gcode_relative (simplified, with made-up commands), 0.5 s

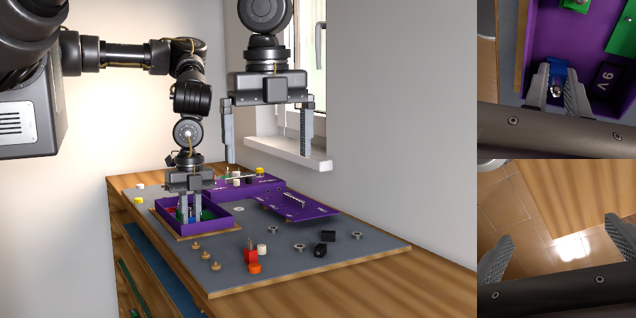R 450 -374 274, -1 0 -100, 100 0 -1, 110. L 394 46 40, -4 -5 -100, 99 14 -5, 19. Base. Camera 210 -1072 420, 26 94 -21, 96 -27 -4

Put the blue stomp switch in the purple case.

T2 G91 G1 X-0.7 Y-1.0 Z-0.8 A1.8 B-1.4 C0.0 S0.0
